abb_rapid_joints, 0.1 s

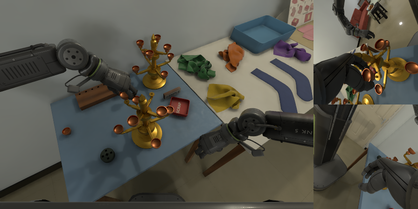R joints 79 71 -115 128 -80 42 116, 293 -181 129, 0 0 -100, -26 97 0, 20, tips 13 23 105, 20 56 105, 5 56 106, -8 34 55, -18 33 50. L joints 86 56 -90 114 106 -53 -57, 456 113 272, 25 -5 -97, 23 97 1, 32, tips 12 -16 104, 20 -60 105, 5 -61 105, -8 -35 48, -18 -35 43. Torso joints 815. Base. Head 0 54. Camera 126 0 675, 58 0 -81, 0 -100 0
T_ROB_R: MoveAbsJ [78.8,71.4,-114.6,128.4,-80.4,42.1,116.1], vmax, fine, tool0;
T_ROB_R: g_MoveTo 20.2;
T_ROB_R: Set_thumb [12.8,23.2,104.7];
T_ROB_R: Set_index [20.0,55.9,105.4];
T_ROB_R: Set_middle [4.8,56.0,105.5];
T_ROB_R: Set_ring [-8.1,34.0,55.0];
T_ROB_R: Set_little [-18.1,32.8,49.8];
T_ROB_L: MoveAbsJ [86.2,55.6,-90.5,114.2,106.4,-53.1,-56.9], vmax, fine, tool0;
T_ROB_L: g_MoveTo 32.3;
T_ROB_L: Set_thumb [12.5,-15.6,104.4];
T_ROB_L: Set_index [20.3,-60.0,105.2];
T_ROB_L: Set_middle [5.3,-61.2,104.9];
T_ROB_L: Set_ring [-8.2,-35.4,47.6];
T_ROB_L: Set_little [-18.2,-34.5,43.0];
Set_torso [814.7];
Set_base [0.0,0.0,0.0];
Set_head [0.1,54.4];

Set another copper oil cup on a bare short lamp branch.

T_ROB_R: g_MoveTo 20.7;
T_ROB_R: Set_thumb [13.0,23.3,104.7];
T_ROB_R: Set_index [20.0,56.0,105.4];
T_ROB_R: Set_middle [4.8,56.1,105.5];
T_ROB_R: Set_ring [-8.1,33.9,54.8];
T_ROB_R: Set_little [-17.9,32.9,49.8];
T_ROB_L: MoveAbsJ [85.8,55.8,-90.3,114.1,106.6,-52.8,-57.3], vmax, fine, tool0;
T_ROB_L: g_MoveTo 17.4;
T_ROB_L: Set_thumb [13.4,-27.5,102.5];
T_ROB_L: Set_index [19.5,-54.2,104.1];
T_ROB_L: Set_middle [5.2,-55.4,103.2];
T_ROB_L: Set_ring [-8.3,-34.8,48.1];
T_ROB_L: Set_little [-17.6,-33.8,43.6];
Set_base [0.2,0.0,0.0];
Set_head [0.2,54.4];
